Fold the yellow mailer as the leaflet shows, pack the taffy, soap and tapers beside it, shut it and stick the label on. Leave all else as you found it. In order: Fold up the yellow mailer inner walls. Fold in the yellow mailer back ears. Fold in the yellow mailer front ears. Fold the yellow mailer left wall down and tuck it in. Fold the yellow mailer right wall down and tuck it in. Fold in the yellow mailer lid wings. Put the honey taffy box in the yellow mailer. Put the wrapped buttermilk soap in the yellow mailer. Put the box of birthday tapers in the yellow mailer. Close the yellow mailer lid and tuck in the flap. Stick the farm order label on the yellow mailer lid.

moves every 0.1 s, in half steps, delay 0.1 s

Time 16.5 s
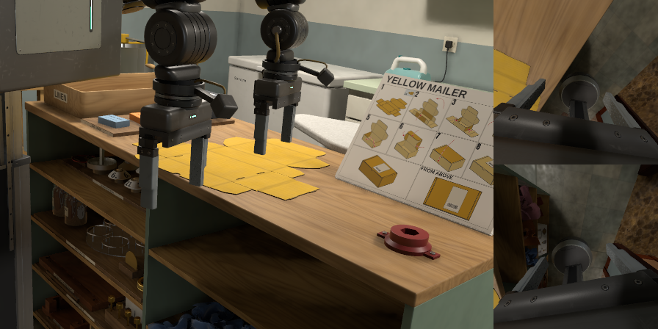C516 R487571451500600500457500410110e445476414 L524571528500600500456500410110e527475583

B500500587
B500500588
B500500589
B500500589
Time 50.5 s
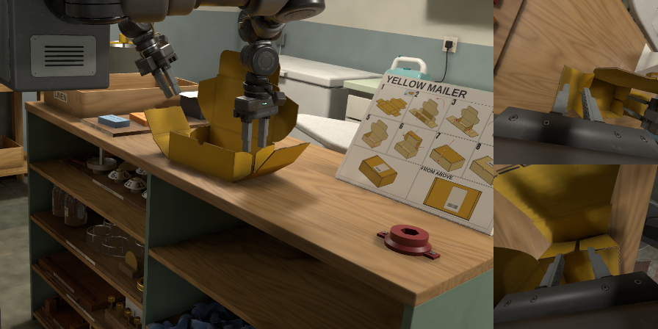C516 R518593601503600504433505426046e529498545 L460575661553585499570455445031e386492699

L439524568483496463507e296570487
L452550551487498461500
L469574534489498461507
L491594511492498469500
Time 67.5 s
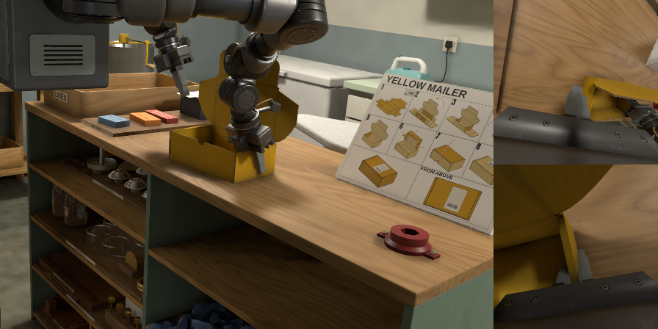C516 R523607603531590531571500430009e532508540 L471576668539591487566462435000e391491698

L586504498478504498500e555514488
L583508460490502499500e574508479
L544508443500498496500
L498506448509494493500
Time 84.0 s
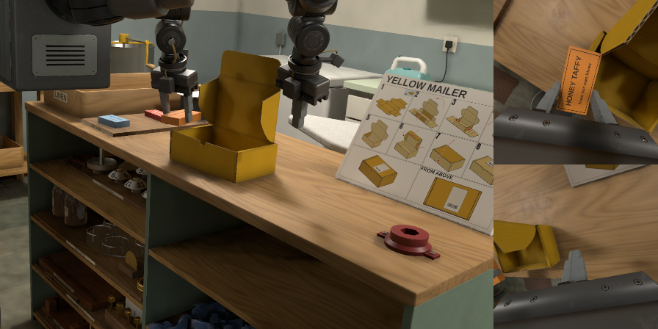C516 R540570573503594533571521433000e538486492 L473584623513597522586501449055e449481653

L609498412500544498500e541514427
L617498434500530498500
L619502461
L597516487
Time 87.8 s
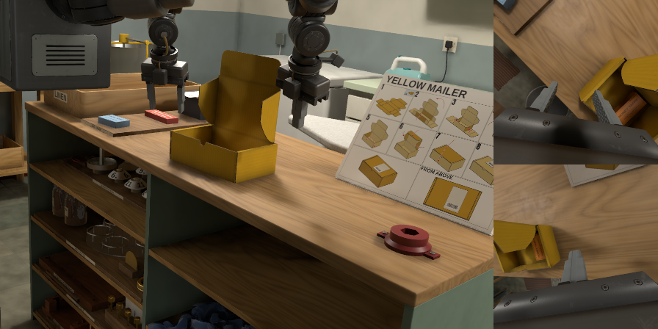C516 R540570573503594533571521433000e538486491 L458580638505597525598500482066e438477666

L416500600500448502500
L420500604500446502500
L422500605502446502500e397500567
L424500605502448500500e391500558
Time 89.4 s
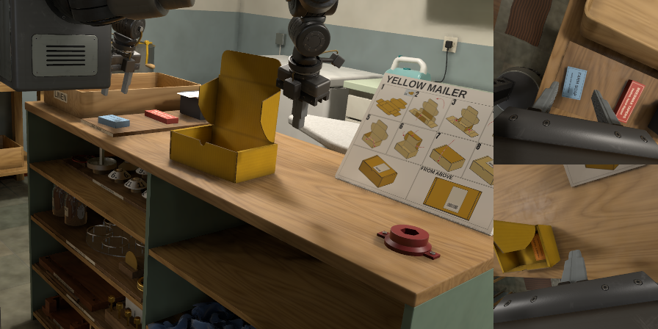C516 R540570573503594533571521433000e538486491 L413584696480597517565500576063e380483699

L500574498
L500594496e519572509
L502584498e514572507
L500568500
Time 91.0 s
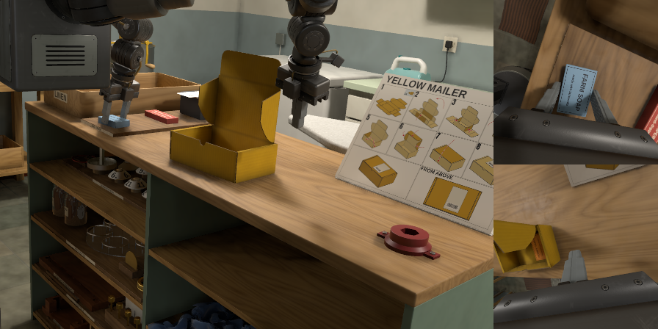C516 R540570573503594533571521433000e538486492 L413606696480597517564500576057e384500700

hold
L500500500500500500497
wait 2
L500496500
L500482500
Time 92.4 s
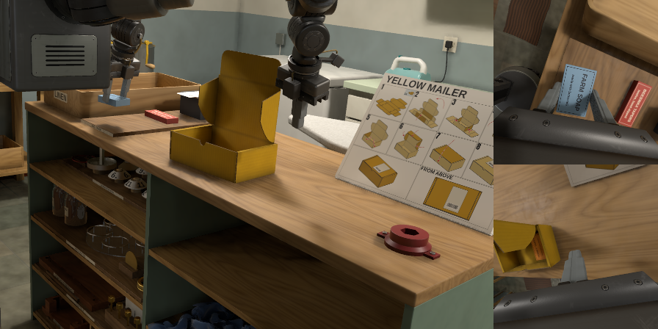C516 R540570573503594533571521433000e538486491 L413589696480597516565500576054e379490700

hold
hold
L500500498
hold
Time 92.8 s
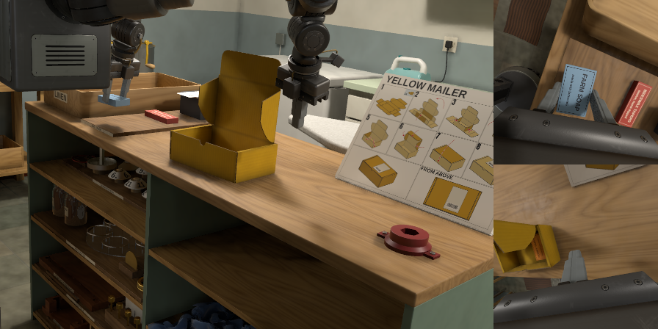C516 R540570573503594533571521433000e538486492 L413589696480597517564500576054e379490700

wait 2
L500498498
hold
L507482488500506500500
L520452471500516500500e519460491
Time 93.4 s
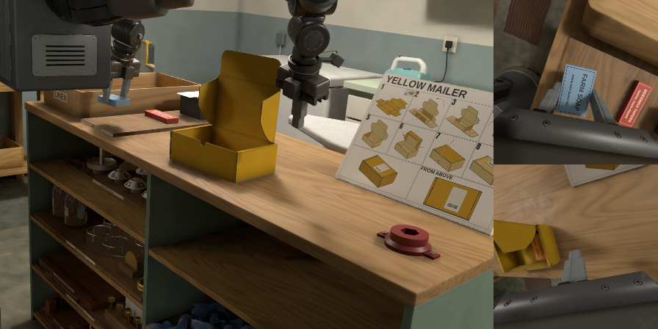C516 R540570573503594533571521433000e538486491 L413589696480597517565500576054e379490700

L538442447500530500500e547438481
R500500498 L554462424500544500500e580446474
L563490406500552502500
L567504403500554500500
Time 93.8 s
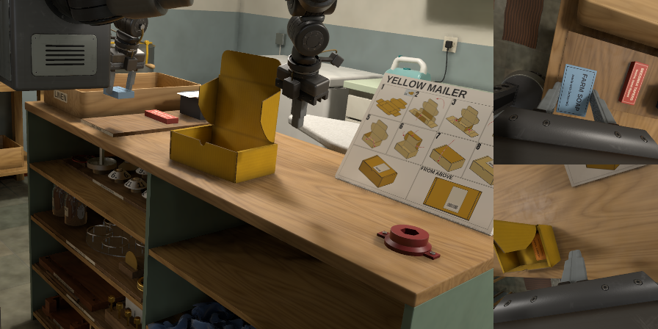C516 R539570573503594533571521433000e538486492 L419581687484597520577500564054e387482697

L567508405500554500500
L567506405498556500500
L565504403498556500500e608498446
L565504401498556500500e605496439
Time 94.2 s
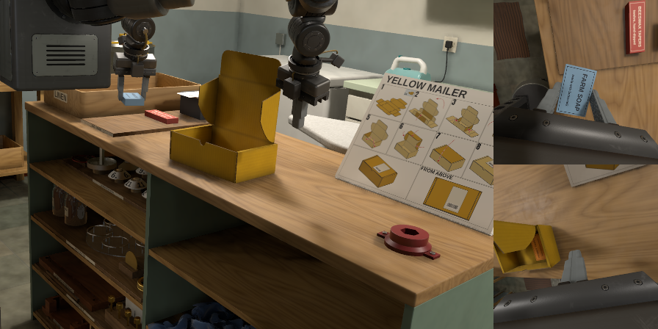C516 R540570573503594533571521433000e538486492 L433582669491596525595500532054e408481690

L569504401500556500500e605496430
L573504403500556500500e600484419
L577504409500554500500e590482414
L583502414500554498500e576488421
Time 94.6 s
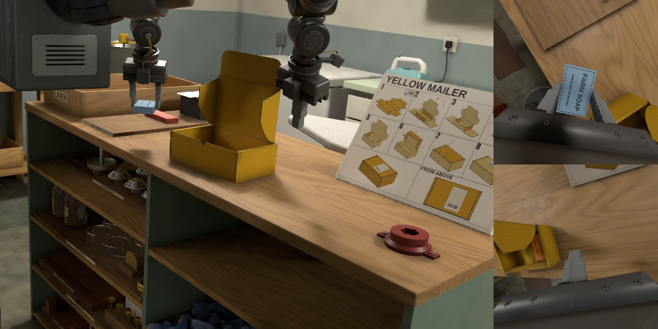C516 R540570573503594533571521433000e538486492 L448583647502597526599501490054e433479672

L584500416498554498500e561504432
L586500418498556500500e553506440
L588500422500556500500e546504443
L594502425500556500500e542508443
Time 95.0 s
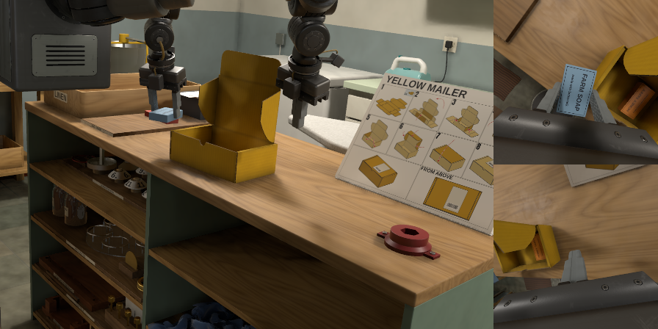C516 R540570573503594533571521433000e538486492 L462584633510597524591501459054e442479662

L602500443498546498500e531522460
L612498480498528498500
L599508511500512498500
L572526525
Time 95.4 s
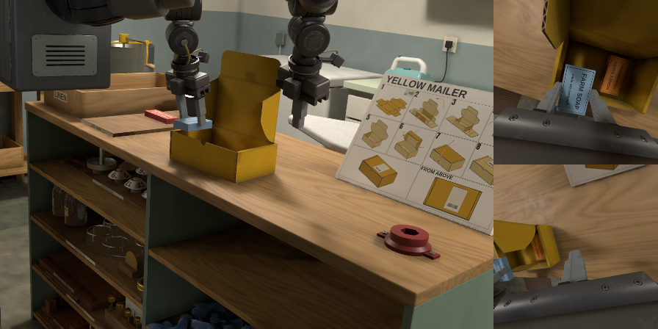C516 R540570573503594533571521433000e538486492 L484584622517597519574500433054e449483653

L539548519
L515564511
L502576504
L498578502
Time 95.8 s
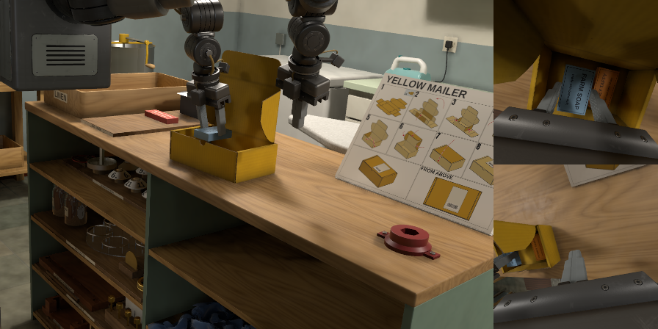C516 R540570573503594533571521433000e538486492 L492594625517597519573500432054e451493652

L498570502500500500500
L498556500
L500536500500500500514
L498516500
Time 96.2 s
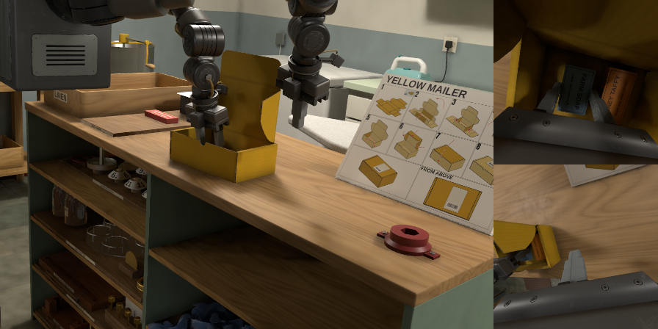C516 R540570573503594533571521433000e538486492 L492605625517597519573500432054e452501652

hold
hold
hold
hold
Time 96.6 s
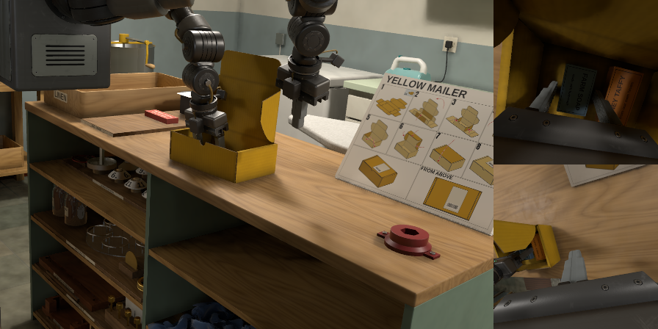C516 R540570573503594533571521433000e538486492 L491608625517597519573500432068e453503652

hold
L500500500
L500492500
L500452500e496454504
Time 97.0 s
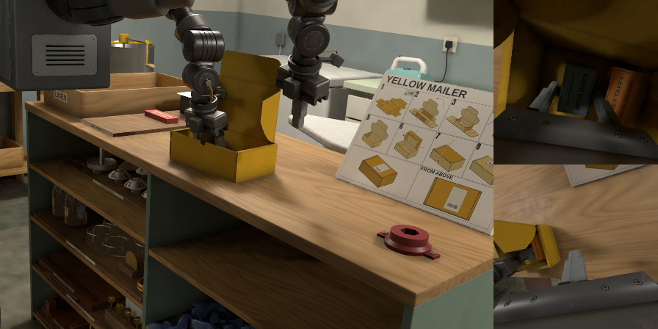C516 R540570573503594533571521433000e538486492 L491607625517597519573500432068e452503652

L498406498
L483382491
L457390483
L423424484
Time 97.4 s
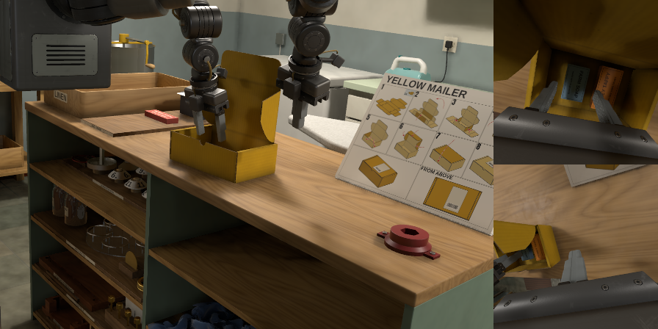C516 R540570573503594533571521433000e538486492 L488588624518597519573500432068e450487653

L398458497500496500500
L390482530500482502500e465470542
L393488564500466502497e454476555
L399492587500454502500e443482568
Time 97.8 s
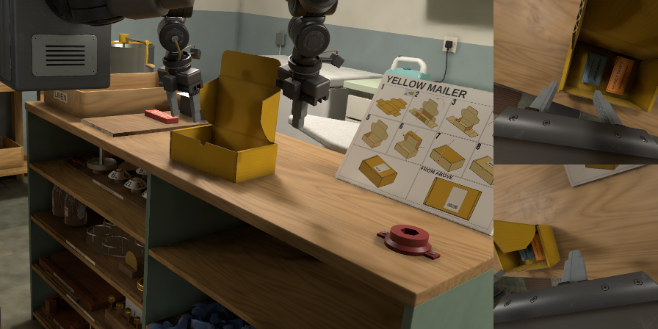C516 R540570573503594533571521433000e538486492 L471582626517597520578500437068e446481658

L403494595500450502500e434488573
L420496604500450502500e424494579
L439498616500450502500e414496578
L463498624500450500500
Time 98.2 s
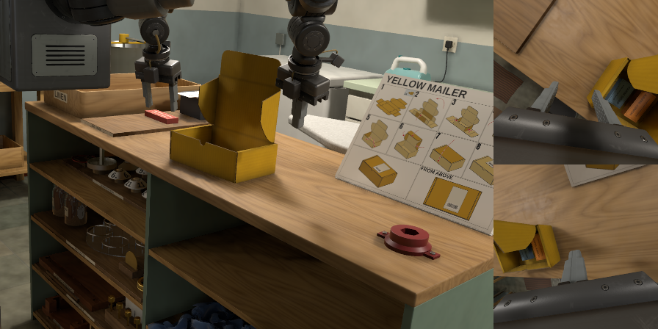C516 R540570573503594533571521433000e538486492 L455581645509597524594500465065e433478672

L479500627500452500497
L487500629502452500500
L489502630502452502497
L489502630502452502500e441506534
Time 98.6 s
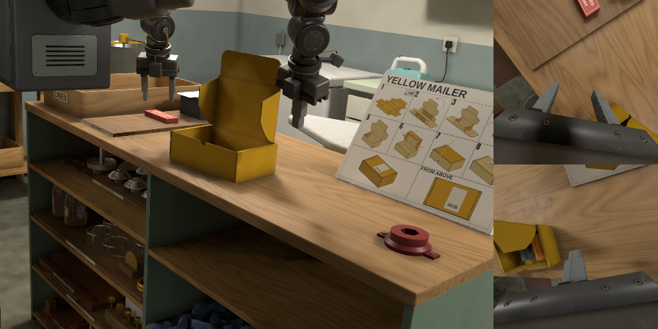C516 R540570573503594533571521433000e538486492 L450581672499597525600500501059e413480687

L489502630500452500500e448508528
L489500630502452498500e458506521
L489500628502452500497e471512516
L489504628502452500500
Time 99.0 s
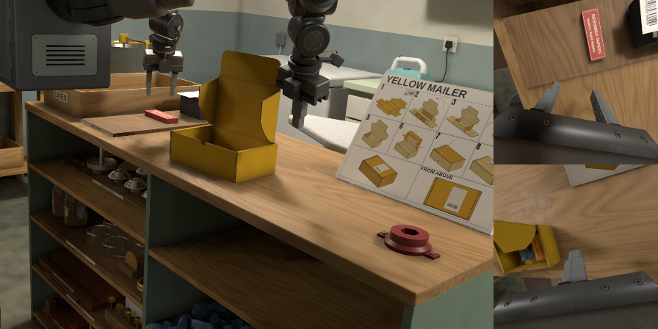C516 R540570573503594533571521433000e538486492 L448581694492597524596501530056e406481691

L491508626500452500500
L489516626502452500500
L489518618502456500500
L494516578502470500500
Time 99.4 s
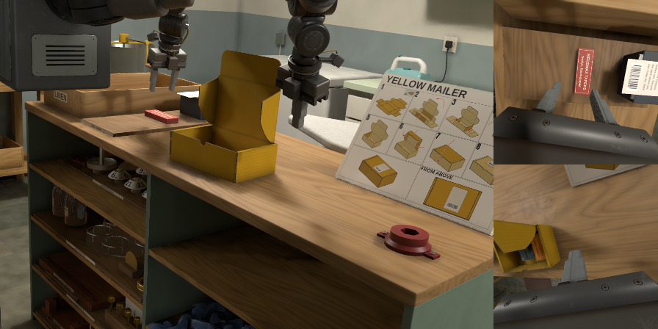C516 R540570573503594533571521433000e538486492 L446583719484597520581501559056e404486693

hold
L502500502
hold
hold
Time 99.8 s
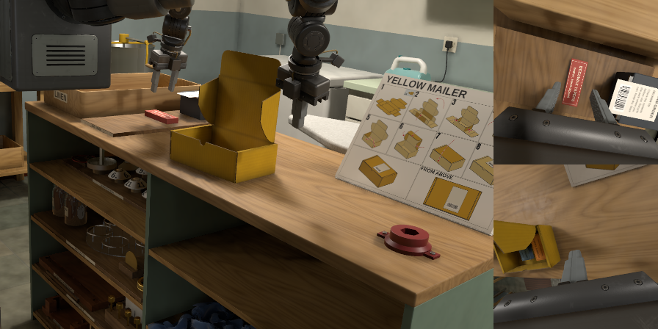C516 R540570573503594533571521433000e538486492 L445584726482597519575501566056e407490692

L500538498500500500503
L500574498
L500594498
L502582500
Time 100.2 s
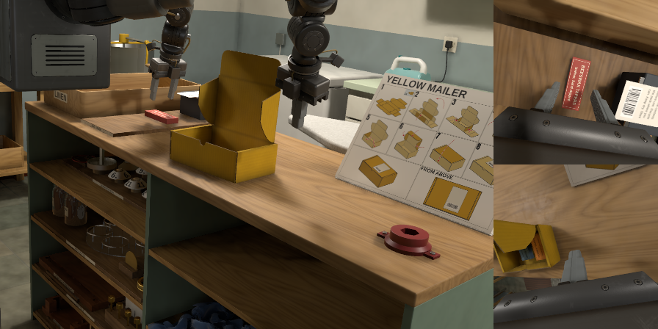C516 R540570573503594533571521433000e538486492 L445595726482597519575501566059e409497692

L500564500
L498546498e502542500
L500524498e498530502
L498510500
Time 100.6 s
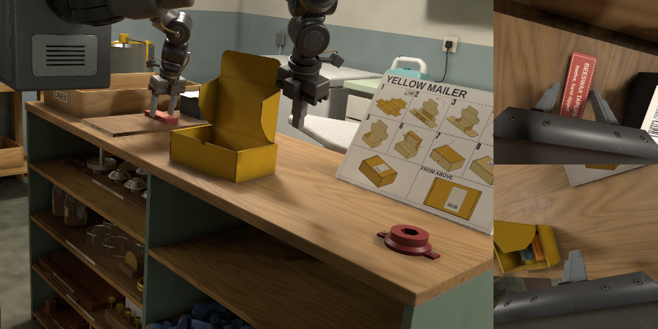C516 R540570573503594533571521433000e538486492 L445605726482597519575501566059e411504692

hold
L500500500500500500497
hold
L500498500500500500497
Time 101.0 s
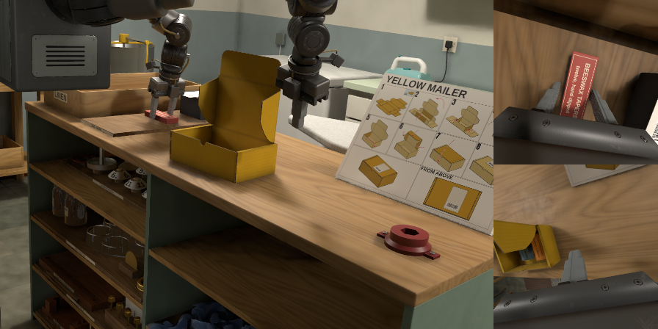C516 R540570573503594533571521433000e538486492 L445606726482597519575501566056e410506692

hold
L500500500500500500497
L500500500
L500500500500500500497
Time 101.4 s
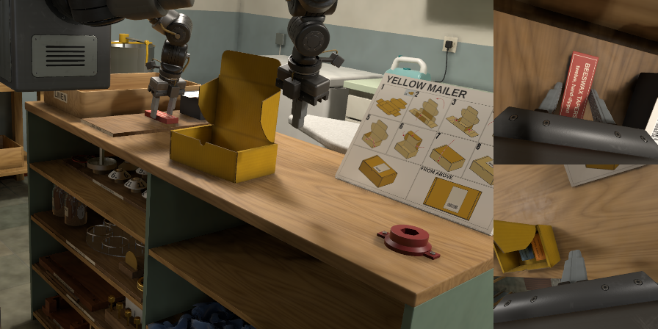C516 R540570573503594533571521433000e538486492 L446606726482597519575501566051e410506692

hold
L500500500500500500497
hold
L500500500500500500497
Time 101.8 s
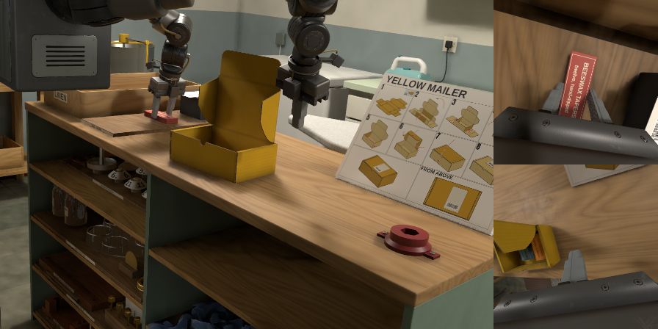C516 R540570573503594533571521433000e538486492 L446605726482597519575501566044e410506692

hold
L500496500
L500482500
L500460500
L500426500
L500404498
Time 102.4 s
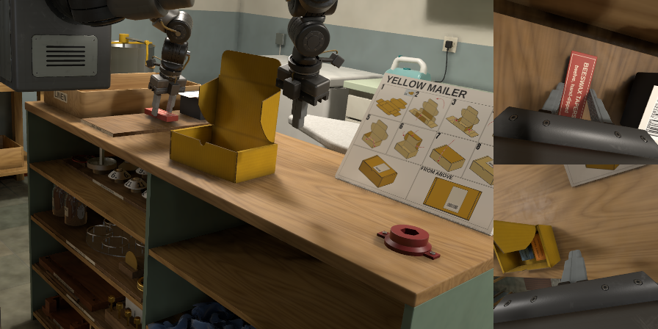C516 R540570573503594533571521433000e538486492 L446602726482597519575501566044e410504692

L500424498
L498466498
hold
hold
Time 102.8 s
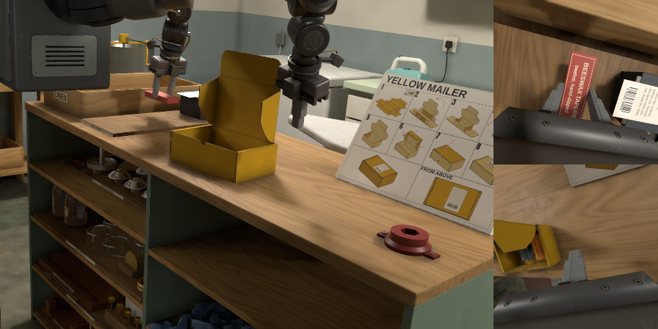C516 R539570573503594533571521433000e538486492 L445589725483597519575500566044e407496693

hold
hold
L500466474
L504440446e482450501
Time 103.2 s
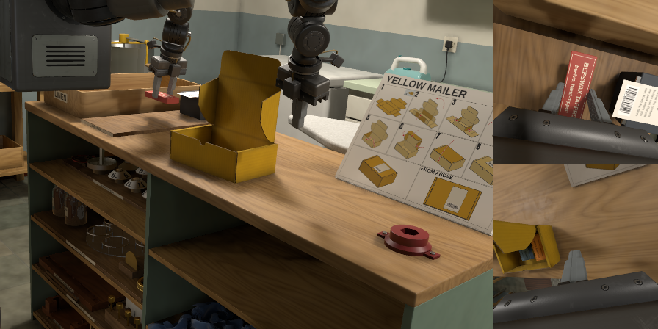C516 R540570573503594533571521433000e538486492 L446589726482597519575501566044e407496693

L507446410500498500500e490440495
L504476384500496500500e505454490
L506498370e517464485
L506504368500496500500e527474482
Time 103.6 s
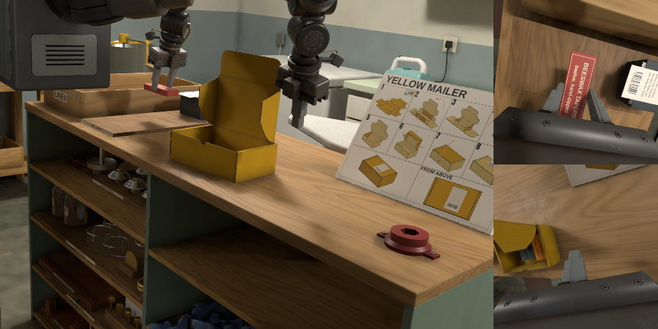C516 R539570573503594533571521433000e538486492 L446581711483597519574500567044e405487693

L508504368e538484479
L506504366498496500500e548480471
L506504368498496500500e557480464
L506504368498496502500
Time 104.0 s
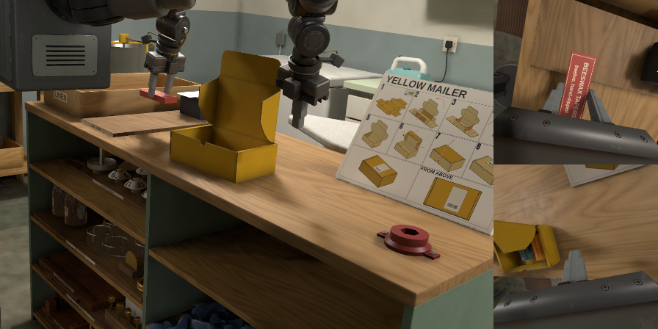C516 R540570573503594533571521433000e538486492 L448582686482597519573500568044e412482689

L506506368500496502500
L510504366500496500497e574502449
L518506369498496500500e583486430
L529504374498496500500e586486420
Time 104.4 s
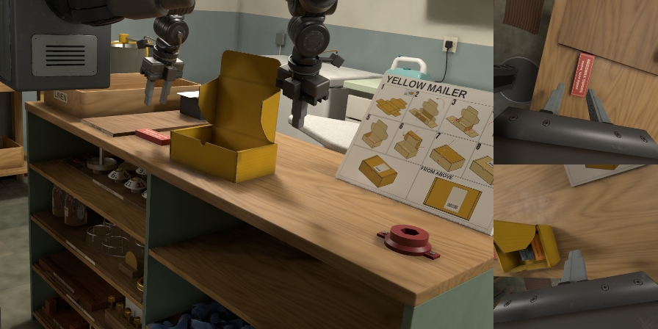C516 R540570573503594533571521433000e538486492 L449583660482596519571500570042e425481680

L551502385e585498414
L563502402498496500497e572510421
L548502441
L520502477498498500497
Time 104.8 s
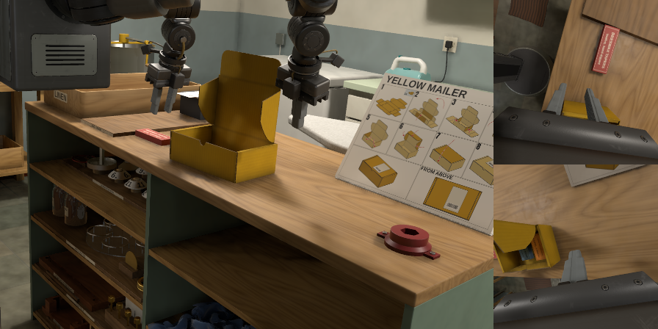C516 R540570573503594533571521433000e538486492 L459583636481596518569500572036e443480662

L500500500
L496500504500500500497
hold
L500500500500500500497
